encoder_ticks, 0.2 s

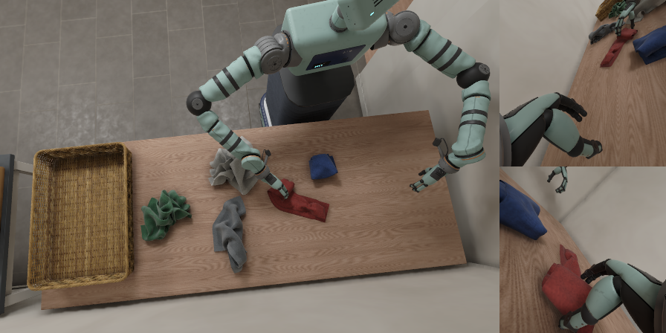R joints 32 79 -48 110 34 -11 46, 517 -281 29, 35 21 -91, 77 48 41, 68, tips 13 0 105, 17 80 106, 3 80 105. L joints 72 63 -52 83 114 -70 0, 608 226 151, 0 0 -100, -64 77 0, 46, tips 13 -10 105, 18 -69 106, 3 -69 106. Torso joints 211. Base. Camera 620 -420 1186, -19 3 -98, 22 98 -1
2415,2949,1499,3299,2433,1919,2569,68,13,0,105,17,80,106,3,80,105,2871,2765,1451,2992,3348,1249,2052,46,13,-10,105,18,-69,106,3,-69,106,211,0,0,2048

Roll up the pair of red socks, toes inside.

2390,2937,1524,3295,2414,1931,2566,59,13,8,106,17,75,107,3,77,105,2871,2764,1451,2991,3348,1249,2052,46,13,-10,104,18,-69,106,3,-69,105,211,0,0,2048
